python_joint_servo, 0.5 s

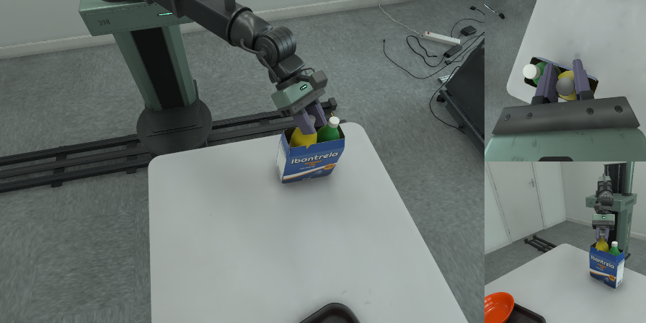R joints -34 101 164 -7 -41 9, 722 437 230, 67 35 -66, 47 -88 0, 25. Torso joints 630. Camera 1066 220 711, -51 8 -86, 19 98 -2
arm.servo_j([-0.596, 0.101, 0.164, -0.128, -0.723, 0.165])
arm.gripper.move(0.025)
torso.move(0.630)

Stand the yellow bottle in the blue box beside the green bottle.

arm.servo_j([-0.595, 0.102, 0.164, -0.125, -0.724, 0.165])
arm.gripper.move(0.000)
torso.move(0.621)
